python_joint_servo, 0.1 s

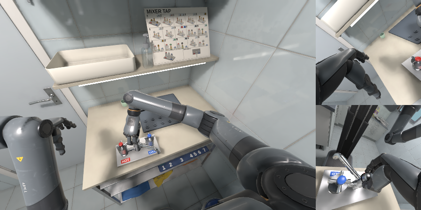R joints 55 27 -52 87 97 -97 -86, 475 4 139, 0 0 -100, -87 49 0, 27, tips 17 25 123, 25 66 124, 6 69 124, -13 42 57. L joints 10 8 2 138 7 -111 7, 468 267 272, 0 0 -100, -100 0 0, 96, tips 17 13 122, 29 -106 123, 6 -107 125, -18 -107 121. Torso joints 762. Base. Camera 130 -21 682, 71 -19 -68, -26 -96 0
right.servo_j([0.954, 0.473, -0.911, 1.514, 1.695, -1.701, -1.508])
right.gripper.move(0.027)
right.move_thumb(0.017, 0.025, 0.123)
right.move_index(0.025, 0.066, 0.124)
right.move_middle(0.006, 0.069, 0.124)
right.move_ring(-0.013, 0.042, 0.057)
left.servo_j([0.183, 0.136, 0.028, 2.415, 0.115, -1.944, 0.125])
left.gripper.move(0.096)
left.move_thumb(0.017, 0.013, 0.122)
left.move_index(0.029, -0.106, 0.123)
left.move_middle(0.006, -0.107, 0.125)
left.move_ring(-0.018, -0.107, 0.121)
torso.move(0.762)
base.move(0.000, 0.000, 0.000)

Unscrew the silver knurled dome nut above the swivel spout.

right.servo_j([0.959, 0.465, -0.913, 1.503, 1.694, -1.702, -1.511])
right.gripper.move(0.012)
right.move_thumb(0.018, 0.041, 0.119)
right.move_index(0.024, 0.058, 0.122)
right.move_middle(0.006, 0.061, 0.122)
right.move_ring(-0.013, 0.043, 0.057)
left.servo_j([0.183, 0.136, 0.031, 2.413, 0.117, -1.943, 0.124])
